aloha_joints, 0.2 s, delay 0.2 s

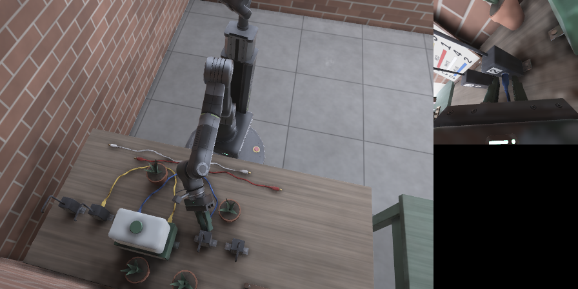R joints -9 22 80 52 35 -13, 653 153 906, 65 56 -51, 10 -74 -67, 25. Torso joints 200. Base. Camera 860 277 1981, -45 -18 -88, -36 93 0
[-0.152, 0.387, 1.397, 0.916, 0.609, -0.232, 0.22, 0.200, 0.000, 0.000, 0.000]

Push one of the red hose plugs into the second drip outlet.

[-0.110, 0.239, 1.473, 0.662, 0.682, 0.014, 0.22, 0.200, 0.000, 0.000, 0.000]
